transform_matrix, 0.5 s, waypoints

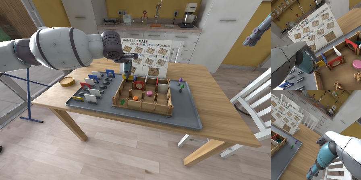R 693 -350 368, 0 0 -100, 100 0 0, 119, tips 21 -14 152, 30 130 154, 6 130 155. L 763 175 137, 4 0 -100, -100 -2 -4, 0, tips 21 -47 153, 30 -66 155, 6 -68 154. Base. Head 12 42. Camera 262 18 476, 73 15 -67, 21 -98 0
right matrix: 0.000 1.000 0.001 0.693 1.000 0.000 0.000 -0.350 0.000 0.001 -1.000 0.368; gripper: 0.119; thumb: 0.021 -0.014 0.152; index: 0.030 0.130 0.154; middle: 0.006 0.130 0.155
left matrix: 0.023 -0.999 0.044 0.763 -1.000 -0.023 -0.001 0.175 0.002 -0.044 -0.999 0.137; gripper: 0.000; thumb: 0.021 -0.047 0.153; index: 0.030 -0.066 0.155; middle: 0.006 -0.068 0.154
base: 0.000 0.000 0.000
head: 0.209 0.734

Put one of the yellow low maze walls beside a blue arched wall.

right matrix: 0.000 1.000 0.001 0.693 1.000 0.000 0.000 -0.350 0.000 0.001 -1.000 0.367
left matrix: 0.032 -0.998 0.053 0.763 -0.999 -0.032 0.001 0.175 0.000 -0.053 -0.999 0.113; thumb: 0.023 -0.065 0.147; index: 0.030 -0.055 0.151; middle: 0.006 -0.063 0.153
